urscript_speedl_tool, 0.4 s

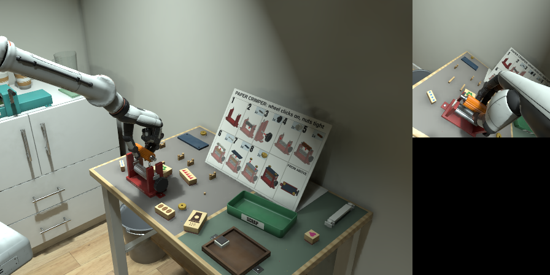R -214 692 1206, 1 100 0, 74 -1 67, 25, tips 21 43 176, 34 89 178, 9 89 178, -14 61 80, -31 60 72. Base. Camera 831, 0 47 88, 100 0 0

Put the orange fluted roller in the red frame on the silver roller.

speedl(in_tool([-0.001, 0.000, 0.020, 0.00, 0.00, 0.00]), a=5)
rq_move(236)
set_thumb([0.004, 0.002, 0.001])
set_index([0.000, 0.000, 0.000])
set_middle([0.000, 0.000, 0.000])
set_ring([0.000, 0.000, 0.000])
set_little([0.000, 0.000, 0.000])
set_base([0.000, 0.000, 0.000])
